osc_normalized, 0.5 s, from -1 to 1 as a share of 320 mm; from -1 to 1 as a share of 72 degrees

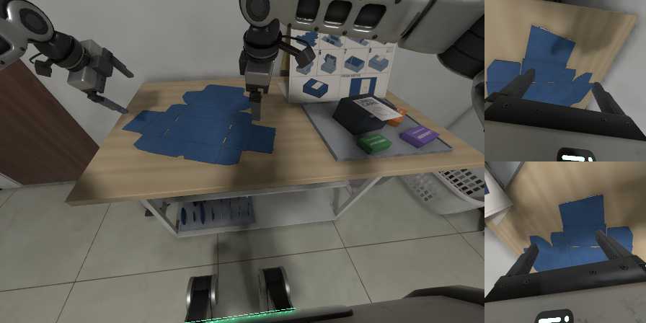R 523 -96 135, 33 -11 -94, -89 30 -35, 110. L 631 293 118, 48 -24 -85, 86 -10 51, 110. Base. Head -6 49. Camera 118 -8 350, 66 -6 -75, -10 -100 0

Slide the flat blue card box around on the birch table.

[0.000, 0.000, 0.000, 0.000, 0.000, 0.000, -1.00, 0.051, -0.043, 0.052, 0.103, -0.051, -0.088, -1.00, 0.000, 0.000, 0.000, 0.000, 0.000]
